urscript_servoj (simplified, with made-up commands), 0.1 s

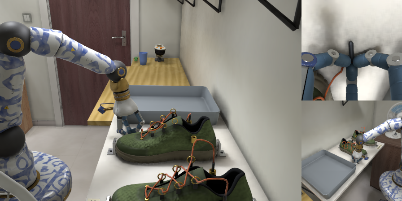R joints 18 12 56 113 -20 52 -17, 428 204 1081, 19 2 -98, 41 91 10, 3, tips 0 -10 132, 9 6 132, -7 4 130. Torso joints 572. Base. Camera 642 -643 1567, -15 92 -37, 99 17 1
servoj([0.3174, 0.2136, 0.9796, 1.9773, -0.3560, 0.9045, -0.3024])
rq_move(250)
set_thumb([0.000, -0.010, 0.132])
set_index([0.009, 0.006, 0.132])
set_middle([-0.007, 0.004, 0.130])
set_torso([0.572])
set_base([0.000, 0.000, 0.0000])

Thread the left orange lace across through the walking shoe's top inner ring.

servoj([0.3305, 0.1944, 0.9876, 1.9537, -0.3290, 0.9359, -0.3288])
rq_move(252)
set_thumb([0.000, -0.009, 0.132])
set_index([0.007, 0.004, 0.130])
set_middle([-0.007, 0.004, 0.131])
set_base([0.000, 0.000, 0.0001])
